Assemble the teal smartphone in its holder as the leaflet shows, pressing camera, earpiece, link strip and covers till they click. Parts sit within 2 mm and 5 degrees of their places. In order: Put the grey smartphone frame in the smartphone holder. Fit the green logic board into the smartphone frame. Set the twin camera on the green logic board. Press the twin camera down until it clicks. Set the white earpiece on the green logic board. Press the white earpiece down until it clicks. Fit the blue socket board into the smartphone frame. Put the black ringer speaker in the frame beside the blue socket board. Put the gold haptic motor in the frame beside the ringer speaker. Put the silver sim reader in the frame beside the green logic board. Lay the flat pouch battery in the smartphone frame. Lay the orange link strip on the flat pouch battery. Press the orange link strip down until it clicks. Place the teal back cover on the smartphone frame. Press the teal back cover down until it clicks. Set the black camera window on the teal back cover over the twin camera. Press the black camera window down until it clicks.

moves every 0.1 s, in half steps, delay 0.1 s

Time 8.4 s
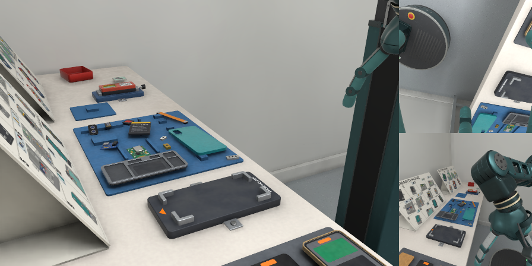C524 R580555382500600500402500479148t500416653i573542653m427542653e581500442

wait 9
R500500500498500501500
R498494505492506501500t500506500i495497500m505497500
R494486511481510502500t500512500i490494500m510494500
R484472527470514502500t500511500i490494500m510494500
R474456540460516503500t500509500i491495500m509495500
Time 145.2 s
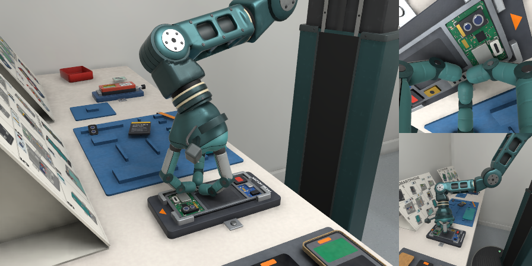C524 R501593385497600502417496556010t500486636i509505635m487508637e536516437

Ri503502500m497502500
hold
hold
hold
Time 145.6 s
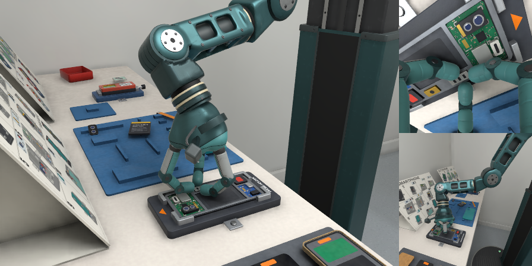C524 R501593385497600502417496556016t500483636i512507635m484509637e535516437

R500494500
R500488500
R500478500i502501501m501500500
R500472500
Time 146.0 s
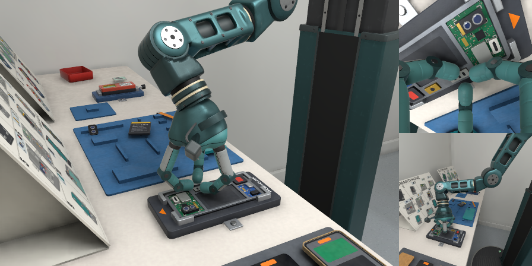C524 R501591385497600502417496556017t500483636i512507635m484509637e536516437

R501468502i502501501
R501472502i502501501
R501482502
hold
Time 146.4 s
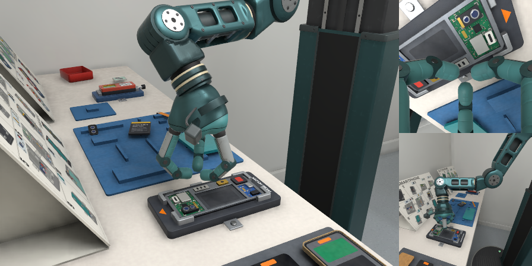C524 R501585385497600502417496556018t500483636i514508636m484509637e537517438

hold
hold
R491500515500510500500t500494500i505503500m496502499
R481500537500522500500t500488501i510506501m491505500
R469498568500542500500t500485502i514508503m486508502
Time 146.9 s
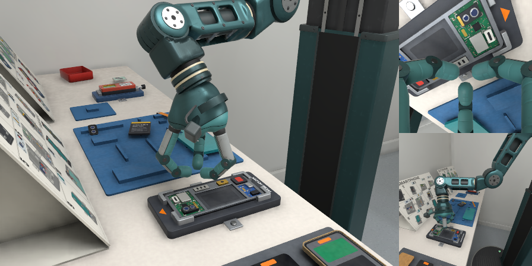C524 R501585386497600502418496558020t500482636i516509636m484509637e537517439

R458498593498560501500t500485507i514508508m486508508
R450498610498576501500t500491506m490506507
R449498612501582502500
R450498610501588502500
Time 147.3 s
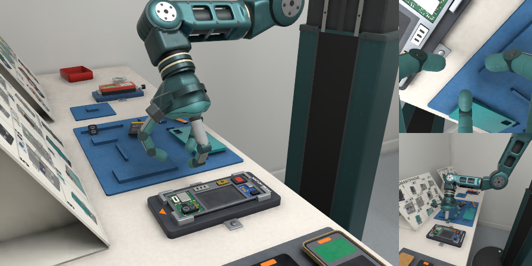C524 R493584404498600502447497585055t500464642i531518643m469518643e542520449

R450498608501590502500
R448500609501592502500
R448498609503592503500
R449498611503590503500t500499501
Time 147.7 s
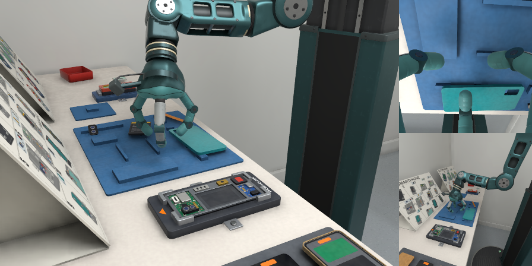C524 R481584429500600503515497599058t500464643i533519644m467519644e549522458

R449498611503586503500
R448498609502580504500
R448498604504572505500
R460500581503552503500
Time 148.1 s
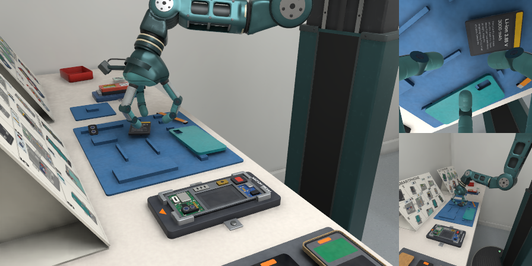C524 R471583451500600503568497573059t500463644i533519644m467519644e548522460

R472500556503534501500
R486498528503516501500
R495500509
hold
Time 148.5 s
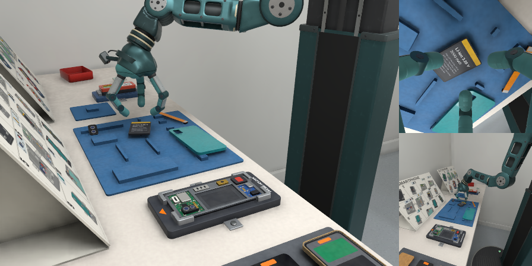C524 R466583461501600505582497557059t500463644i533519644m467519644e546522461

hold
R499512498
R499526498
R499538498
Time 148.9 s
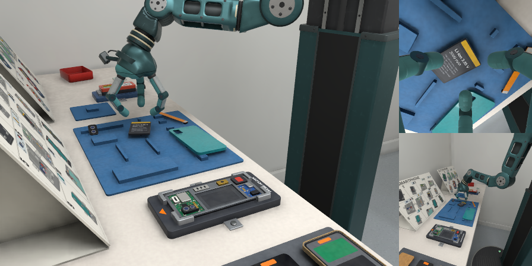C524 R466584461500600505582497557059t500463644i533519644m467519644e546522461

R497540499
R498534501
R500522500
R501510502
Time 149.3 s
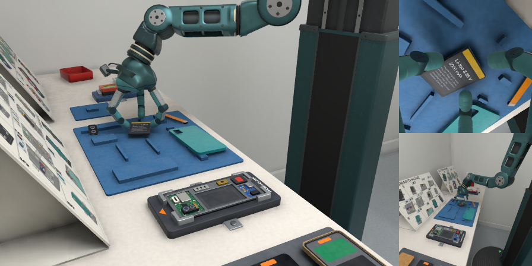C524 R466592461501600505582496557059t500463644i533519644m467519644e544521461

R500504500
hold
hold
Rt500502497i498499496m503499496
Rt500505492i496498493m504497493
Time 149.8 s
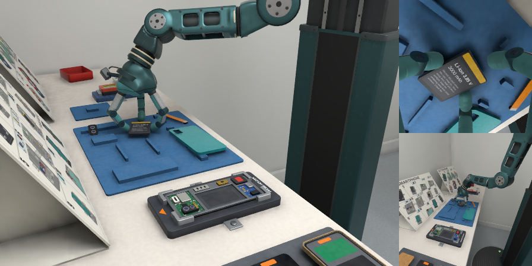C524 R466593461500600505582497557059t500462644i532519644m467519644e544521461

Rt500504495m501500500
Rt500499502i496498496
Ri496498498
Rt500500503i498499500m505497497
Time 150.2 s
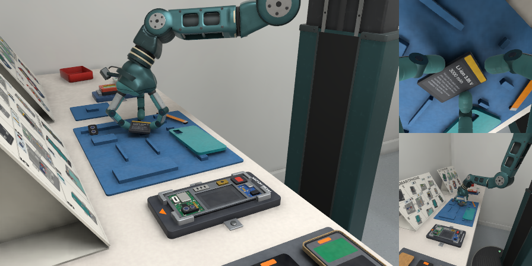C524 R465593461500600505582497557054t500465640i528516637m468519642e544521461

Rt500505499i497498499m508495495
Rt500506498m507496495
Rt500507495i496498498m506496495
hold
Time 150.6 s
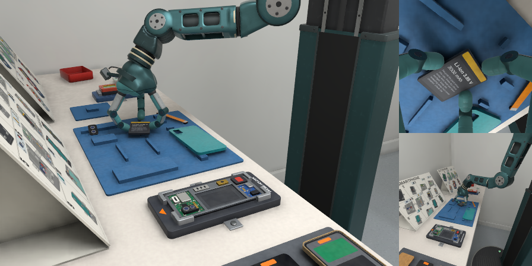C524 R466593461500600505582497557050t500464643i525514636m470517640e544521461

Rm506496496
hold
hold
R502484499
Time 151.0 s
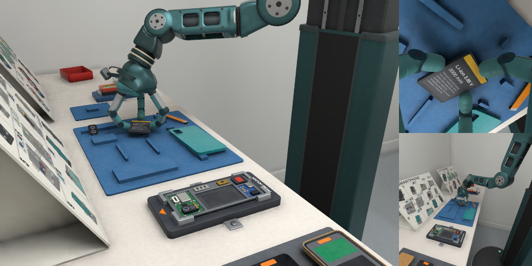C524 R466593461500600505582497557048t500465640i522513635m469518639e544521461

R505470491500494500500
R520464461499476503500
R537470426498454501500
R553482402498438501500
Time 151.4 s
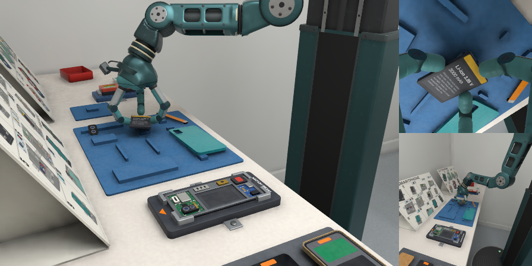C524 R467589458499600505578497563048t500465640i522513635m469518639e547522461

R554492390498428501500
R557500387498422501500
R557500387498418501500
R557500387499416503500
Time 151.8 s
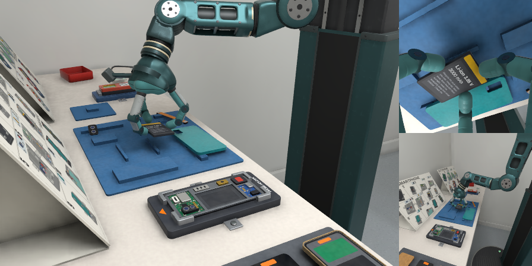C524 R480586434496600504533498594048t500465640i522513635m469518639e553523458

R556500385497414503500
R556500385499412503500
R557500387500414504500
R557500387502418505500
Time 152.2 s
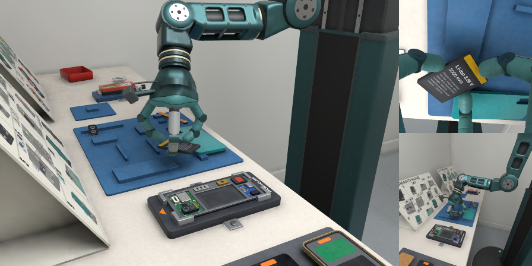C524 R490586414493600501480498598048t500465640i522513635m469518639e551522456

R558500384502420505500
R556502385502426504500
R554506390502436504500
R541512416501456502500
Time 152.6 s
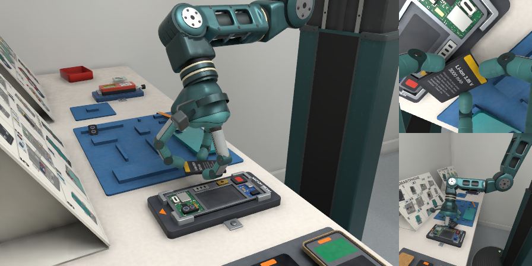C524 R503587388489599497427494568048t500465640i522513635m469518639e544520444

R526518445501474502500
R511514475
hold
hold
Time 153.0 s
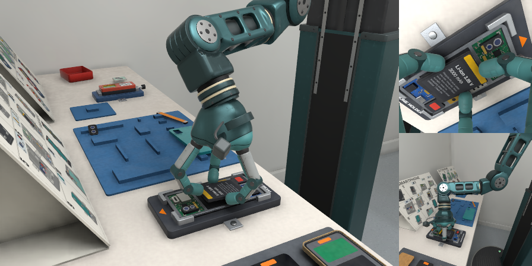C524 R508589378488599496417492555048t500465640i522513635m469518639e543519439

hold
R500504500
R500508500503500501500
R500508500
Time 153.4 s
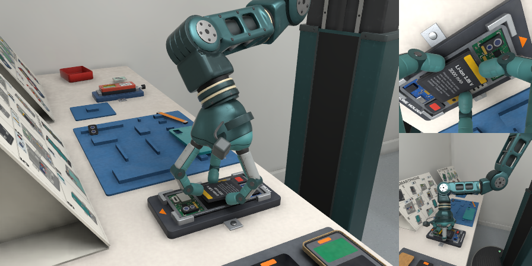C524 R508590378488599496417492556048t500465640i522513635m469518639e543519439

R500504500
hold
R501500502
R502500504
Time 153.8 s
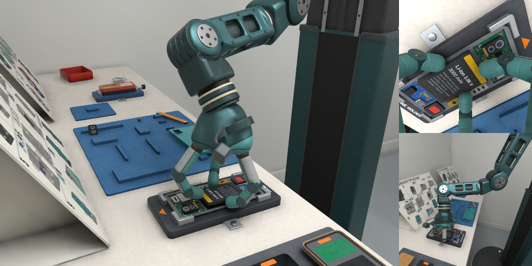C524 R508591378487599497417491555048t500465640i522513635m469518639e542518439

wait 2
Rt500504499m505497498
Rt500501500m502499500
Rt500500501m500500501
Rt500499502i501501500m499501502
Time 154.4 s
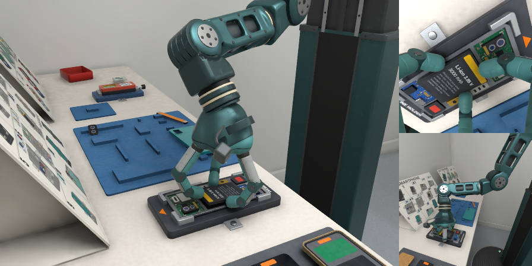C524 R508591378487599497417491555048t500465640i522513635m469518640e543519439

Rt500498502i502501500m498501503
Rt500497504i503502500m498501504
Rt500493506i506504505m497502506
Rt500494505i509505509m499501503
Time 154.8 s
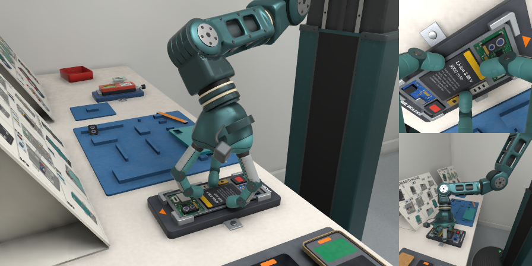C524 R508590378487599497417491555051t500465642i524514635m467519643e543519439

Rt500494503i508504509m499501502
Rt500496501
Rt500498498m499501501
Rt500499498
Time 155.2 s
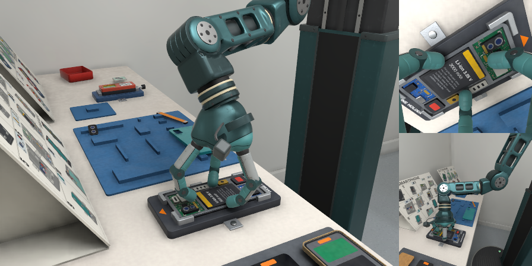C524 R508590378488599497417491556059t500464644i533519644m467519645e542519439

Rt500499500m498501502
R501502502
R501494502t500499502
R500482500t500499502
